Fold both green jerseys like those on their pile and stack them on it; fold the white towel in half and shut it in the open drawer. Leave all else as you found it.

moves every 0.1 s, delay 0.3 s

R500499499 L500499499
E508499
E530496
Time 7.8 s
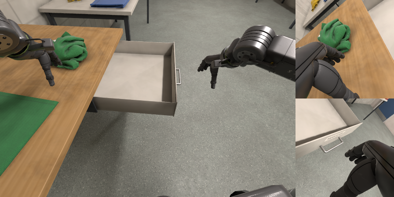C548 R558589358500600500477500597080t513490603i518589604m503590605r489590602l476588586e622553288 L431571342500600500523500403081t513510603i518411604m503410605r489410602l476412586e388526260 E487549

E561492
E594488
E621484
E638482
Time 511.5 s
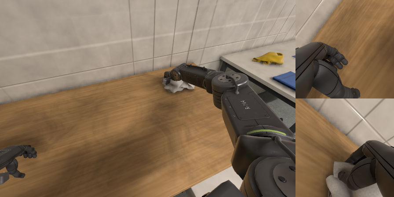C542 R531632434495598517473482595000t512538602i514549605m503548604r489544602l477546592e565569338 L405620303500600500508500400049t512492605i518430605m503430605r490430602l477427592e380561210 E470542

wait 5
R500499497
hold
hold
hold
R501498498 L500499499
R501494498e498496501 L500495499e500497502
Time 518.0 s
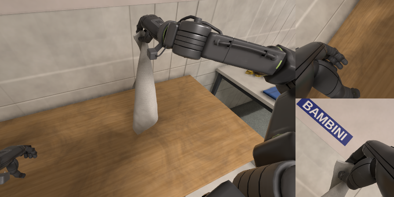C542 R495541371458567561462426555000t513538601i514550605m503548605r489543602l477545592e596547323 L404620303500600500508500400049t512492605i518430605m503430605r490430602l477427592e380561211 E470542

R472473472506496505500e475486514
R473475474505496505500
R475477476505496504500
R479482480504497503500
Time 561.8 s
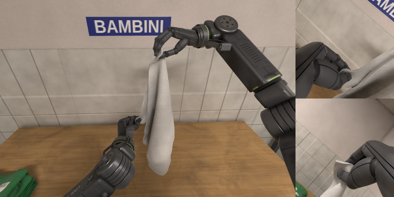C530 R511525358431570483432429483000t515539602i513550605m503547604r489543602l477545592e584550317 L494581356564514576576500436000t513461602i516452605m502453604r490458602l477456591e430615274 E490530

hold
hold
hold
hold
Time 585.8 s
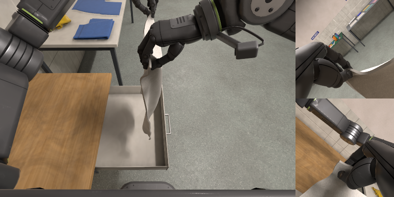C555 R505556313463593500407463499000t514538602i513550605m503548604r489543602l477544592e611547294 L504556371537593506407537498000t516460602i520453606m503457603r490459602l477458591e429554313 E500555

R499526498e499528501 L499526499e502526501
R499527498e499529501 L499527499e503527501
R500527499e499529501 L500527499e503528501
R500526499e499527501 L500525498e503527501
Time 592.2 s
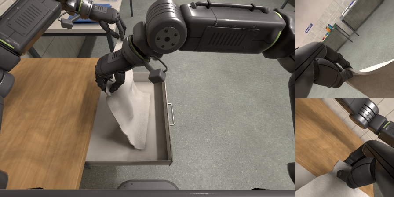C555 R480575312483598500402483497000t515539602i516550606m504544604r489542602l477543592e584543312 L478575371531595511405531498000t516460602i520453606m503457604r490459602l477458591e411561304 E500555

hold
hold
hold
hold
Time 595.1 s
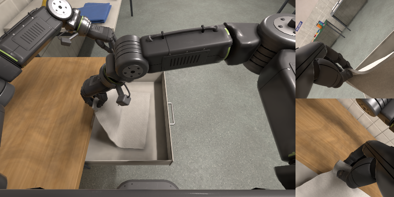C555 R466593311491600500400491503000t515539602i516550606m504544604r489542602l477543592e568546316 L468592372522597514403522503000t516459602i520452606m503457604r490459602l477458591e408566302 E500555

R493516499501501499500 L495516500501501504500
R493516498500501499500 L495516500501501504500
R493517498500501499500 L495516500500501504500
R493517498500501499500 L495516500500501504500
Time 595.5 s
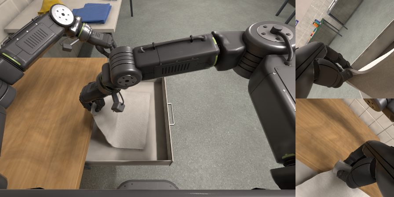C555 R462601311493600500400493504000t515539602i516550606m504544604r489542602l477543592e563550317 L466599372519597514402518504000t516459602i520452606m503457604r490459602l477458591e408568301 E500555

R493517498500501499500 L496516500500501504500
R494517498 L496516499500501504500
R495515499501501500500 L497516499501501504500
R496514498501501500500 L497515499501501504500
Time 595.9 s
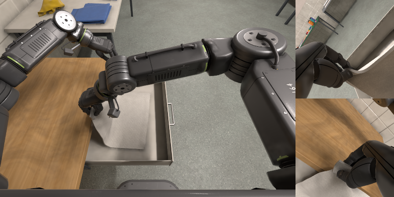C555 R460606311494600500400494505000t515539602i516550606m504544604r489542603l477543592e560553317 L464605373515598513401514505000t516459602i520452606m503457604r490459602l477458591e409569301 E500555

R497512499 L498512499
R498509499500501499500 L499508499500500502500
R499505499 L500504499
hold
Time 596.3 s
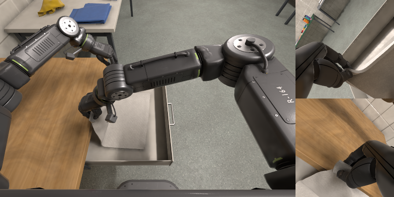C555 R458612311494600501400494506000t515539602i516550606m504544604r489542603l477543592e557557317 L462611373510598514401510506000t516459602i520452606m503457604r490459602l477458591e409571301 E500555

L501500499
hold
hold
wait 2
R501501499 L502501499500501501500
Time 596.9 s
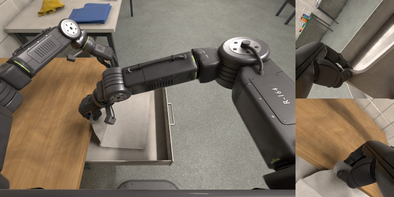C555 R457614311495600500400495506000t515539602i516550606m504544604r489542603l477543592e556558317 L462613373510599514401509506000t516459602i520452606m503457604r490459602l477458591e410572301 E500555

R502504498500500501500 L503503499500501502500
R503508498500501501500e503502500 L504507499500501503500
R504510497e502506499 L506510499500501504500
R505512497500501501500e502508499 L507512499500501504500
R505514496e505510499 L509513498501501504500
R506515496500501502500e507510499 L509514498501501505500
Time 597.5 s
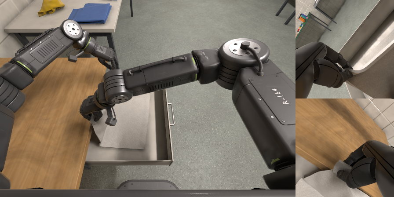C555 R458616310494600500400494507000t515539602i516550606m504544604r489542603l477543592e556559317 L462615373507599513400506507000t516459602i520453606m503457604r490459602l477458591e411572302 E500555

R507514497e506512498 L510513498501501505500
R508513497e507511498 L510513499
R508513497501500501500e508510498 L511513498500500504500
R509512497 L511513498500500504500
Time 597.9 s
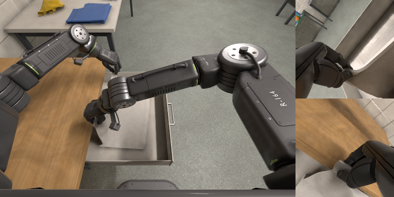C555 R459621309493600500401493508000t515539602i516550606m504544604r489542603l477543592e558563317 L465620373502599514400501508000t516459602i520453606m503457604r490459602l477458591e413573303 E500555

R509512497500500501500 L512512498501500504500
R510512497500500501500 L513512498501500504500
R511512497500500502500 L513512498501500503500
R512511498 L513512498501500503500
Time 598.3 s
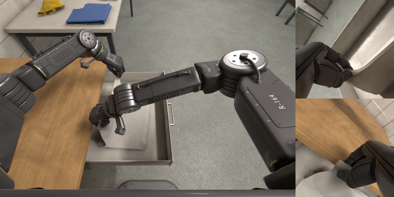C555 R462626309492600501401492508000t515539602i516550606m504544604r489542603l477543592e561566316 L468625373497599514400496508000t516459602i520453606m503457604r490459602l477458591e416575304 E500555

R512511498 L513512498501500503500
R512511497500500501500 L514511498501500504500
R512511497 L513511498501500504500
R512511497500500502500 L513511498502500503500
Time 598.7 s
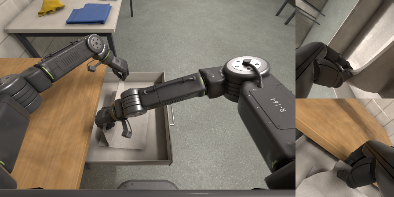C555 R465630309490600501401490508000t515539602i516550606m504544604r489542603l477543592e564569315 L472629372494599515401493508000t516459602i520453606m503457604r490459602l477458591e418576305 E500555

R512511498 L513511498502500503500
R512512497 L513511498501500503500
R512512497500500501500 L513512498501500504500
R511512497500500502500 L513512498501500504500e513501505
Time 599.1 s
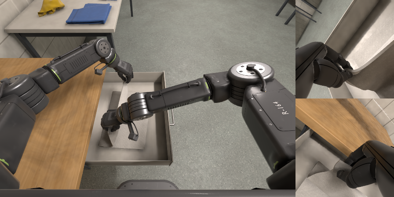C555 R470634308488599501401488508000t515539602i516550606m504544604r489542603l477543592e569573313 L477634372490598516401488508000t516459602i520452606m503457604r490459602l477458591e422578306 E500555

R511512497 L513512498501500503500e513501505
R511512497 L512512498501500503500
R511511497501500501500 L512512499501500504500
R512512497501500502500 L512512499501501504500
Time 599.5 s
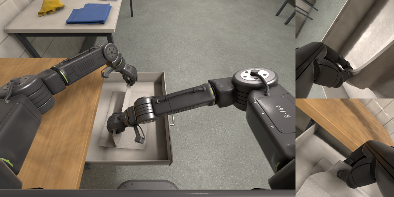C555 R473638307487599501401487508000t515539602i516550606m504544604r489542603l477543592e572575312 L481638372486598517402484508000t516459602i520452606m503457604r490459602l477458591e425578307 E500555

R512512497 L512511498501501504500
R512512497500500502500 L512512498502500503500
R511512497 L512511498502500503500
R510511497500500501500 L512511498501500503500
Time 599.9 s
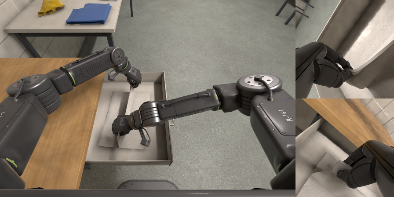C555 R477642307485599501401485508000t515539602i516550606m504544604r489543603l477543592e576579310 L485642372482597517402480508000t516459602i520452606m503457604r490459602l477458591e430579308 E500555

R510510498500500501500 L510510498501500503500
R508508498 L509508498501500503500
R506506498500500501500 L506506499
hold
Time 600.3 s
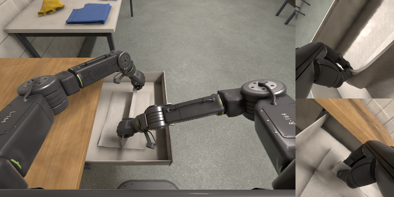C555 R480646306483599501402483508000t515539602i516550606m504544604r489542603l477543592e580581308 L488646372478596519403476508000t516459602i520452606m503457604r490459602l477458591e434580309 E500555

hold
hold
hold
hold
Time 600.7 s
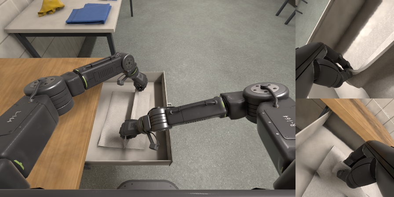C555 R482649306482598501402482508000t515539602i516550606m504544604r489542603l477543592e582583306 L490649372476595519404474508000t516459602i520452606m503457604r490459602l477458591e437581310 E500555

hold
hold
L499499499
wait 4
R501500499 L502500499500500501500
R502501499501500501500 L503501499
R504503498 L505502499500500502500
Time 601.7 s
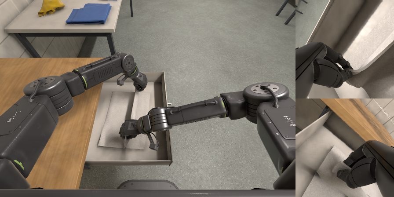C555 R482649306482598501402482508000t515539602i516550606m504544604r489542603l477543592e582583306 L490649372476595519404474508000t516459602i520452606m503457604r490459602l477458591e437581310 E500555

R505503498 L505503498
R506503498 L506503498500500502500
R506503498500500501500 L506503498501500502500
R505504498 L506503499501500502500
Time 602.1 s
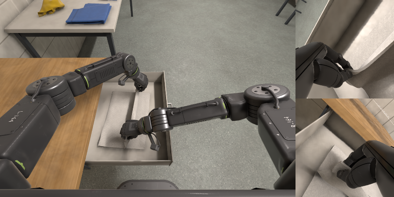C555 R483649306482598502402481508000t515539602i516550606m504544604r489542603l477543592e583584305 L491649372474595519404473508000t516459602i520452606m503457604r490459602l477458591e439581310 E500555

R505504497 L506503499
R505504497 L506504499500500502500
R506504497500500501500 L506504499
R506504498 L506503499500500502500
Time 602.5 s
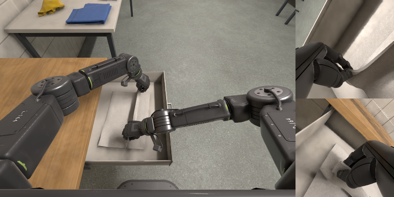C555 R485651306481598502402481508000t515539602i516550606m504544604r489542603l477543592e585584304 L493651372472594520405471508000t516459602i520452606m503457604r490459602l477458591e442582310 E500555

R505504498 L506503498i496520491
R505504498 L505503498501500502500
R505504498501500501500 L505504499
R505504498 L505504499r500501500
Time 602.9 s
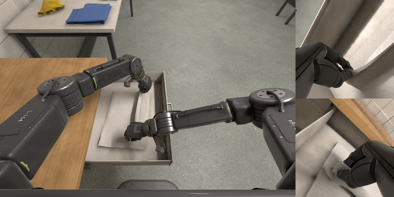C555 R487652305480598501402480508000t515539602i516550606m504544604r489543603l477543592e587585303 L496652372471594519405469508000t516459602i520452606m503457604r490459602l477458591e445582310 E500555

R505504498 L505504499500500501500
R505504498 L505504499
R505505497 L505504499500500502500
R505505497500500501500 L505504499
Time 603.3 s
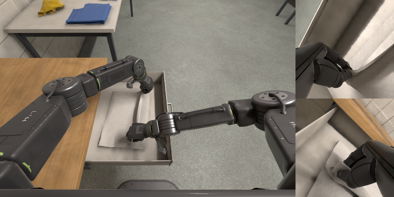C555 R489654305479598502403479507000t515539602i516550606m504544604r489543603l477543592e589586302 L497654372469593520406467508000t515459602i519452606m503457603r490460602l477458591e448583310 E500555

R505505497 L504504499
R505504498 L504504499501500501500
R504505498 L504504499
R504505498 L504505498501500501500
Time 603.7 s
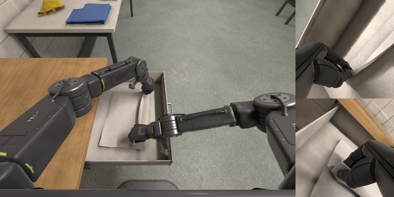C555 R490656304478598502403478508000t515539602i516550606m504544604r489543603l477543592e590586301 L499656372468593519406466508000t515459602i519452606m503457603r490460602l477458591e450583310 E500555

R504504498 L504505498
R504503497500500501500 L503504499500500501500
R502502497 L502502499
R501502498
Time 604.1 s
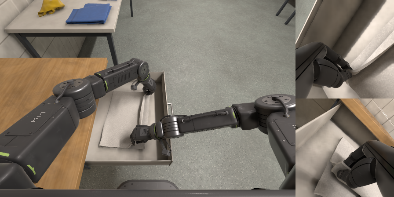C555 R492657304478598502403478508000t515539602i516550606m504544604r489543603l477543592e591587300 L500657372467592520407465508000t515459602i519452606m503457603r490460602l477458591e453584310 E500555

hold
hold
hold
Rt502523487 Lt502478487
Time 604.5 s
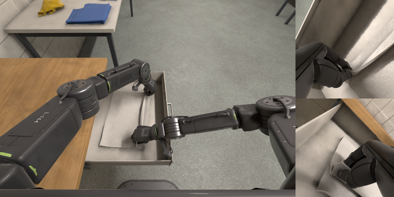C555 R493658304477597502403477508000t515539602i516550606m504544604r489543603l477543592e591587299 L501658371466592520407464508000t515459602i519452606m503457603r490460602l477458591e455584310 E500555

R500499498500500499500t500514493i501485494m500498499r501501499l500502500 L500499499501500499500t500486493i498514494m501502499r499497500l500498501
R501499498t498500500i502493498m500502501r501504499l500504500 L501499499501500498500t498501500i499505498m501497501r500494500l499495500
R502499498500500498500t497491502i501499499m500505501r501507500l500508500 L502499498500500497500t497509502i499500499m501495502r500491500l500493500
R502500499500500498500t496489502i500500499m500507501r500507500l500506500 L502499498500500496500t497514502i499498499m501492502l500491500
R503500500500500498500t496490502i500499499m500506501l500505500 L502499498500500496500t496513503i498502499m500493502l500495500
R503500500500500498500t498491501i500503500m500505501r500504499l500505500 L502499498500500496500t496515501i499497499m500491501r500494500l500494500
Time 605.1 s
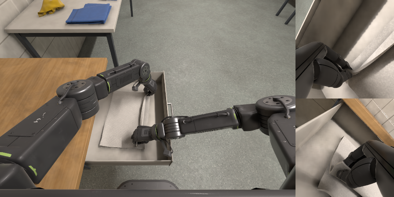C555 R493658304478598502403478508000t516537603i518551606m504545604r490546602l477546592e592587299 L501659372467592520407465507000t516460602i519450606m503457604r489457602l477455592e455585309 E500555

R503499500500500497500t500496500i500503500r500503500 L502499498500500496500t499505500i500498500m500497500r500496500l500497500
R503499499t501497500i500505500m500503500r500504500l500505500 L502499498500500495500t500504500i500495500m500496500r500494500l500494500
R503499499500500497500t501500500i500503500r500502500l500503500 L502500498500500495500t501499500i500497500m500499500r500497500l500497500
R503500499t500497500i500504500m500503500r500504500l500504500 L502500498500500496500t501502500i500495500m500497500r500496500l500495500
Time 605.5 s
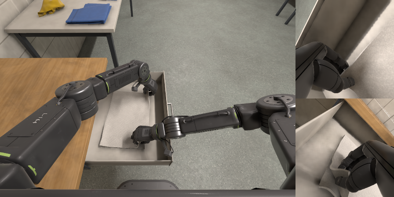C555 R494659304480598502402480508013t512525605i518551605m504552605r490552602l477553592e592586300 L503659371472594520405470507014t512475605i517449605m503447606r490449602l477447592e454585309 E500555

R502500499500500498500t500498500r500502500 L503499497500500496500t500501500i500498500l500498500
R502500499t500497500i500503500m500503500r500503500l500503500 L502499498t500503500i500497500m500497500r500497500l500497500
R501500499500500499500 L501499498500500498500
hold
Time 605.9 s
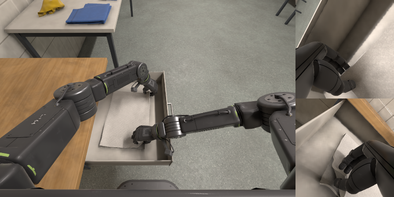C555 R496659304483599502402483508019t512523605i518555605m504555605r490556602l477557592e592585300 L504659371477595520404475507020t513477605i517445605m503445606r490445602l477442592e453586309 E500555

hold
hold
R500499499500500499500t500498500i500501500m500501500r500501500l500501500
R501499499i500502500m500502500r500502500l500502500
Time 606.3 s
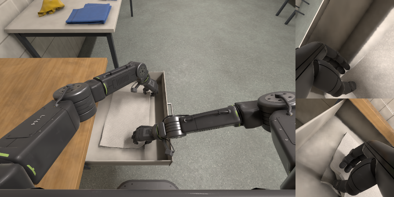C555 R496659304484599501402484508023t512521605i518557605m504558605r490558602l477560592e592585301 L504659371479596520403477508024t512479605i517443605m503442606r490442602l477440592e452587309 E500555

R502499499t500497500i500503500m500503500r500503500l500503500
R503499499500500499500 L500498499500500499500
R503498499t500495500i500505500m500505500r500504500l500505500 L500497498
R503498499500500499500t500498500i500502500m500502500r500502500l500502500 L499496498i500499500m500499500r500499500l500499500
R503497499t500494500i500506500m500506500r500506500l500506500 L499495498500500499500
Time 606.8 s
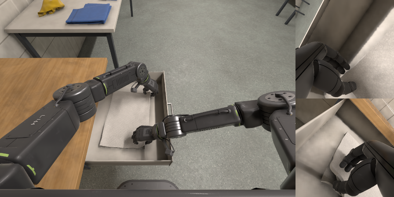C555 R497659304485599501401485508027t512520605i518559605m504559605r490560602l477561592e592584301 L504659371479596520403477508024t512479605i517443605m503442606r490442602l477440592e452587308 E500555

R504497499500500499500t500498500i500502500m500501500r500502500l500501500 L499495499t500501500
R504496499t500493500i500506500m500506500r500506500l500505500 L499494499500500499500
R504495499t500498500i500501500m500501500r500501500l500501500 L499492499499500498500i500499500r500499500l500499500
R504490500t500495500i500504500m500504500r500504500l500505500 L498488498
